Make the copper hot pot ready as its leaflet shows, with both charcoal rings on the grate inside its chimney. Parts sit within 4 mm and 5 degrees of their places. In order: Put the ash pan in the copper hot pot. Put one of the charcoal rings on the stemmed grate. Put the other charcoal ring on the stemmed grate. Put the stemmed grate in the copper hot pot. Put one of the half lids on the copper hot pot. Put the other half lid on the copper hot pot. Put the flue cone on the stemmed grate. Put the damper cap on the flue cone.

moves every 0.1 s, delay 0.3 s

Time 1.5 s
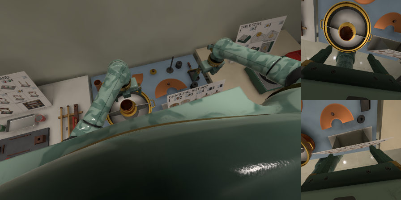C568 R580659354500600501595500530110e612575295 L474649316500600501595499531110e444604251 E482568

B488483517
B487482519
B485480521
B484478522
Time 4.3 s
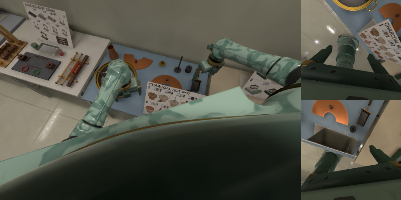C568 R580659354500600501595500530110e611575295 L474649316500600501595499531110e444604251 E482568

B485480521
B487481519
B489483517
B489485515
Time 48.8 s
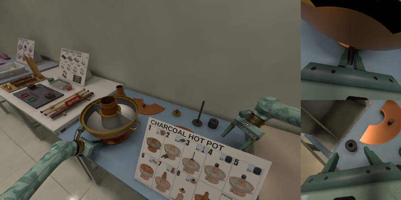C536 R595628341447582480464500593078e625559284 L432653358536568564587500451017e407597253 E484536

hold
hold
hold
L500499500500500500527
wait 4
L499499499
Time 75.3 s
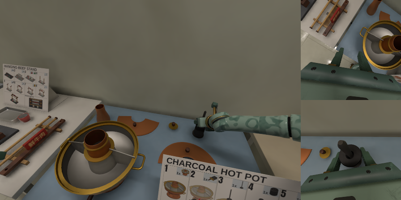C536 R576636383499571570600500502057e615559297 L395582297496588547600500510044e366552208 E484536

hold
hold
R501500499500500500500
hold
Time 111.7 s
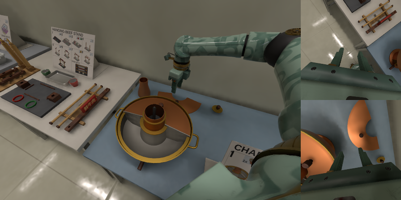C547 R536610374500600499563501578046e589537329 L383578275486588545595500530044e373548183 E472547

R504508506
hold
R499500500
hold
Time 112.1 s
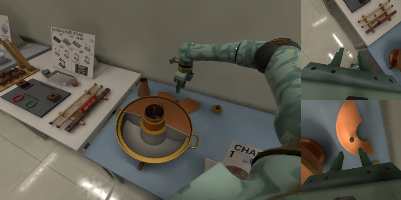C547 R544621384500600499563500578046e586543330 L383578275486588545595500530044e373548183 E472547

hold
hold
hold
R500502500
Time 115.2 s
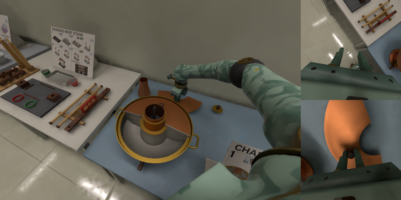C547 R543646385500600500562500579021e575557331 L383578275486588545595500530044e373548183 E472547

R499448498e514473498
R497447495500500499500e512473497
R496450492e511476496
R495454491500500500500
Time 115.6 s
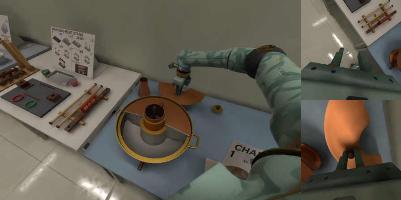C547 R543626386499600500562500579021e582547331 L383578275486588545595500530044e373548183 E472547

R494463490
R496476493
R498488496
R499494498
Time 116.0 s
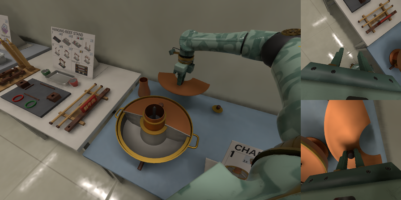C547 R541606382500600500562500578021e587537329 L383578275486588545595500530044e373548183 E472547

hold
hold
hold
R499496499
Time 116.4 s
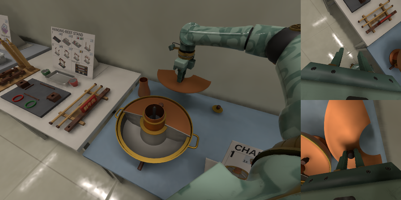C547 R540601381500600500562500579021e589534328 L383578275486588545595500530044e373548183 E472547

R498491496
R495481490501501500500
R491471483
R487464476
R483461470
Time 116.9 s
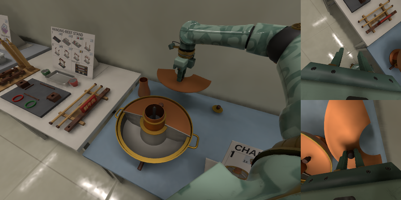C547 R539598379500600500562500578021e589533328 L383578275486588545595500530044e373548183 E472547

R480463466
R479467463
R478471460e497480497
R477475458e495478497
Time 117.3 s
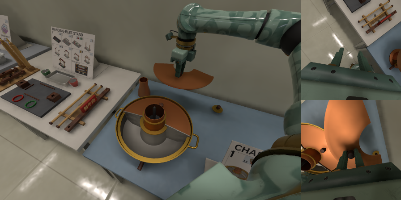C547 R533583368500600501563499578021e592527326 L383578275486588545595500530044e373548183 E472547

R476480456e492482499
R474483455
R474488455
R474492454
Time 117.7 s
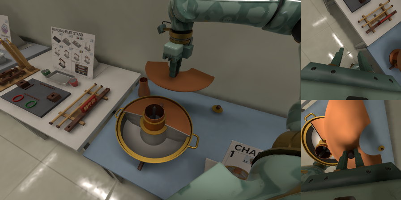C547 R523572351500600501563499578021e591519325 L383578275486588545595500530044e373548183 E472547

R474497453
R474501452500501500500
R474506454
R474511455
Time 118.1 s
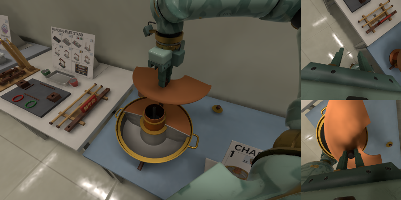C547 R511568331500600501563499578021e585512325 L383578275486588545595500530044e373548183 E472547

R476519456
R478525460
R481531465
R485537471
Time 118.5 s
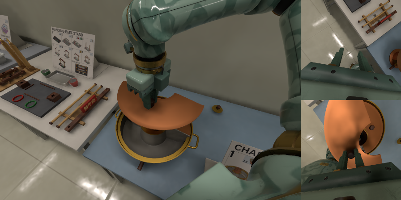C547 R499573309501600502564498577021e567505328 L383578275486588545595500530044e373548183 E472547

R490543480499500501500
R495543488
R498535494
R500523498
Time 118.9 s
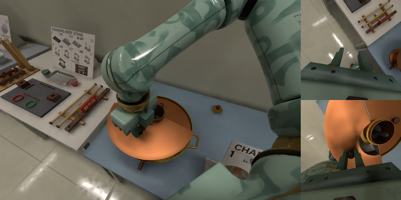C547 R492587297501600501564499577021e553508330 L383578275486588545595500530044e373548183 E472547

R501511500
R501504500
hold
hold
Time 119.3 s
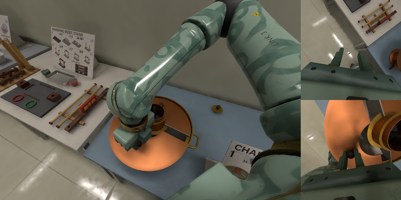C547 R491601295500600501564500577021e546518333 L383578275486588545595500530044e373548183 E472547

hold
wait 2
R501500503
R503501507499500501500
R507501514498500502500
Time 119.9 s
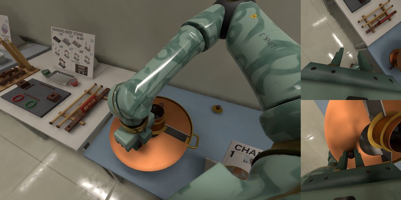C547 R491602296500600501564500577021e546519333 L383578275486588545595500530044e373548183 E472547

R511502519497500503500
R509505516497500503500
R506508510498500502500
R503508505
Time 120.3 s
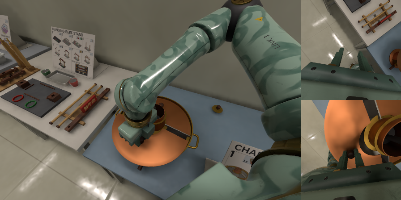C547 R493603300498600498563503577021e551521334 L383578275486588545595500530044e373548183 E472547

R502507504501500499500
R502505503502500498500
R502504503503500499500
R501502502503500499500
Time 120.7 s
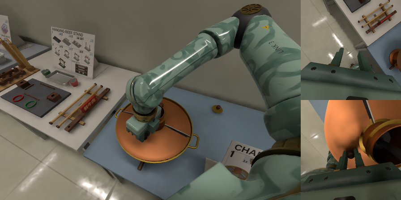C547 R496606305495600496563506577021e560526335 L383578275486588545595500530044e373548183 E472547

R500501500503500499500
R500501499
R500501499502500499500
R500501499
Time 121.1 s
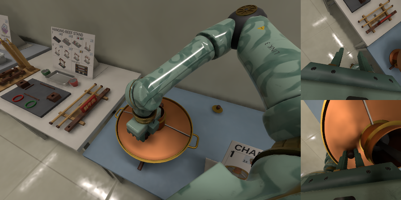C547 R496608306497600499563502577021e558526335 L383578275486588545595500530044e373548183 E472547

hold
hold
R500499500
hold
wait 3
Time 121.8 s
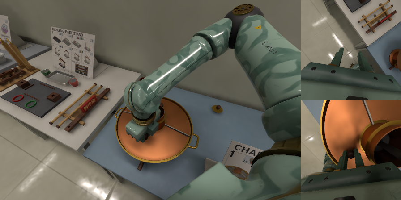C547 R496609306498600502563500577021e556526335 L383578275486588545595500530044e373548183 E472547

hold
hold
hold
R500500500500500500512
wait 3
R501499499
R500498500
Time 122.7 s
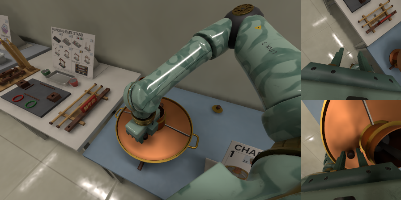C547 R496609306498600502563500577033e556526335 L383578275486588545595500530044e373548183 E472547

R499496501
R499489500501500500500
R500481500
R501474499
R501471499
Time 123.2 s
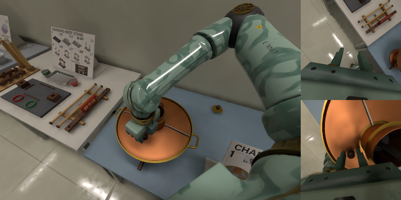C547 R496608306498600502563500577033e556525335 L383578275486588545595500530044e373548183 E472547

R500473500
R500479500
R500487500
R500494500
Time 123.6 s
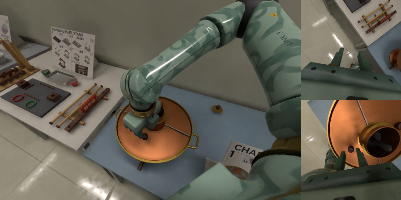C547 R496598306498600503563499577033e558518334 L383578275486588545595500530044e373548183 E472547

hold
hold
hold
hold
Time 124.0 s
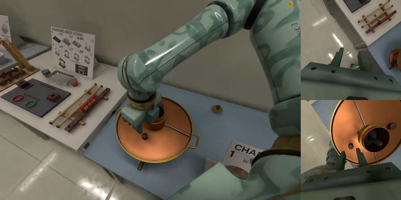C547 R496591306498600502563499577033e559513332 L383578275486588545595500530044e373548183 E472547

hold
R501500500
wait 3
R500498500
R499494502501501501500
R500484508502502502500
R501476516502502503500
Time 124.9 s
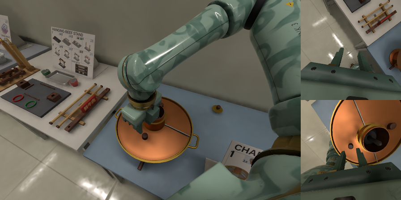C547 R496591306498600502563499577033e559513332 L383578275486588545595500530044e373548183 E472547

R501477529503503504500
R501482542503504504500
R501489550504503504500
R501496553505503505540
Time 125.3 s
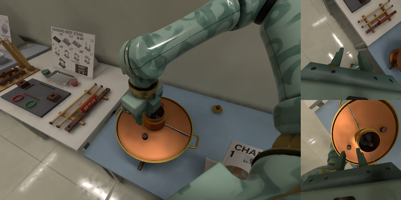C547 R496584312495600505565500576033e564510331 L383578275486588545595500530044e373548183 E472547

R501501554505504505540
R502505553505504504538
R501508554505504504500
R501510554505504504500
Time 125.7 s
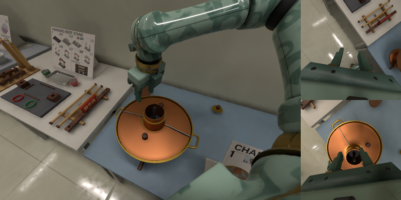C547 R496580334488599511569500572066e573513330 L383578275486588545595500530044e373548183 E472547

R501513553505503504500
R501516551505503504500
R501519551506504505500
R501521550506504505500
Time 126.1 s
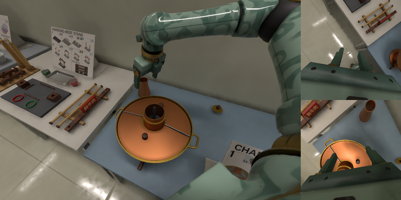C547 R497583358483597518574500568089e576520331 L383578275486588545595500530044e373548183 E472547

R501524548506504504500
R500526546506503504500
R500529543506503504500
R500530539506503504500
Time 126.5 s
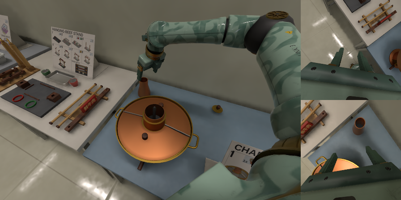C547 R498592381479594526577500564089e574529333 L383578275486588545595500530044e373548183 E472547

R500525529504503503500
R500517519503502502500
R499509509
R499503502
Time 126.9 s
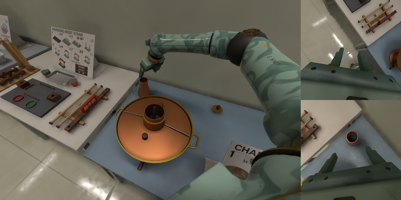C547 R498605399475591533580500560089e567539335 L383578275486588545595500530044e373548183 E472547

R499500500501500501500
hold
hold
hold
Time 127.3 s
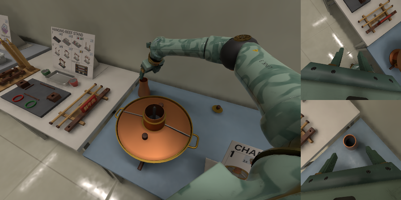C547 R498608403474590536581500559089e564543336 L383578275486588545595500530044e373548183 E472547

hold
R499502501501500500500
R498506502502500501500e498500500
R495515506504500503500
R492523510506500505500
R490529513506500505500
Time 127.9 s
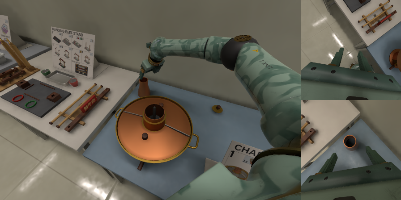C547 R498609403474589537581499559089e564543336 L383578275486588545595500530044e373548183 E472547

R489530514506500505500
R489528513505500504500
R490525513
R491520512
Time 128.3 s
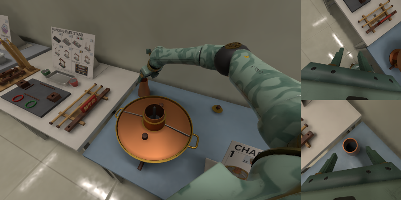C547 R494618407469585543581500559089e560549335 L383578275486588545595500530044e373548183 E472547

R493516509
R496510505
R498505503
R499502501
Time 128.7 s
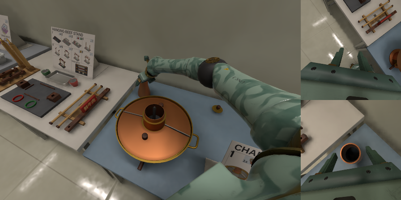C547 R490629413466582546581500559089e549559333 L383578275486588545595500530044e373548183 E472547

hold
hold
R501499500500500500460
R501499500500500500460
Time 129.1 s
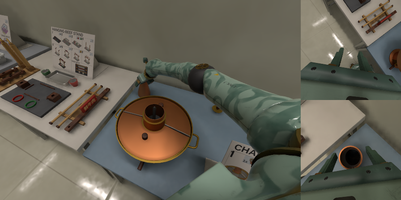C547 R489632415466582546581500559089e543562332 L383578275486588545595500530044e373548183 E472547

R500499500500500500460
R500499500500500500460
R500500500500500500490
R500500499500500500490
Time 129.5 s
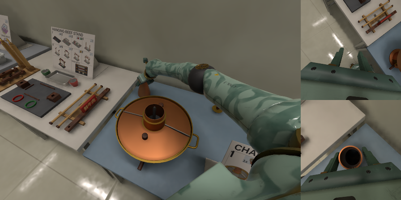C547 R489632415466582546581500559056e543562332 L383578275486588545595500530044e373548183 E472547

R500500499500500500490
hold
hold
hold
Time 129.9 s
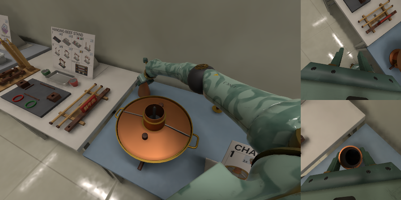C547 R489632415466582546581500559056e543562332 L383578275486588545595500530044e373548183 E472547

hold
R500497500
R500494500
R501485499500499500500
R502476496500497500500
R505467490500493500500e532476508
R508463484500488500500e540474507
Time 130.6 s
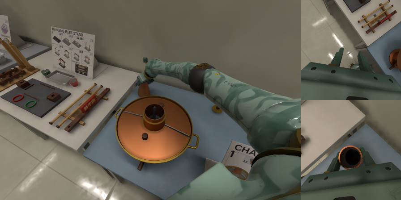C547 R489631415466582546581500559056e544561332 L383578275486588545595500530044e373548183 E472547

R511462479500484500500e543477503
R512462475500482501500
R513461472499482501500
R513462471499481500500
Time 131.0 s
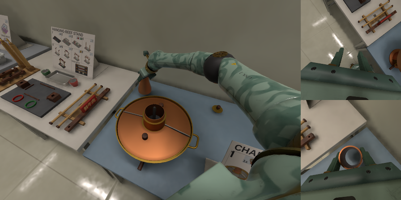C547 R491619411462582543574499567056e557552335 L383578275486588545595500530044e373548183 E472547

R514464470500481500500
R515465470500481500500
R516466469499481500500
R516467467499481501500
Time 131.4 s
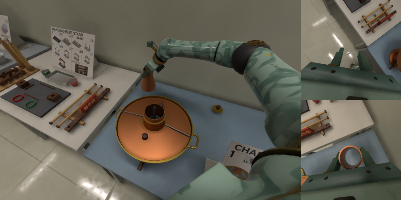C547 R496602399452582531553500585056e575545334 L383578275486588545595500530044e373548183 E472547

R517468466500481501500
R517469466500481500500e522488489
R517469466499481500500
R518469465499480500500
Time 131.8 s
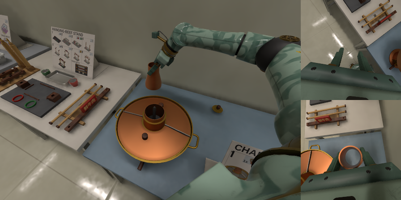C547 R503588385445582516528500596056e588540329 L383578275486588545595500530044e373548183 E472547

R518469466500481500500
R518469467500481500500
R518469467499481500500
R516470469499482500500
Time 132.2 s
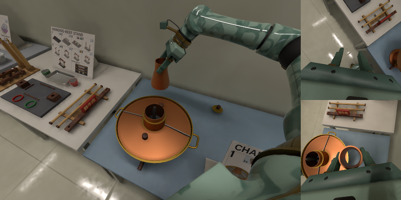C547 R511575370443582500500500600056e597536324 L383578275486588545595500530044e373548183 E472547

R512477477500487500500
R509484485500491500500
R505490492500495501500
hold
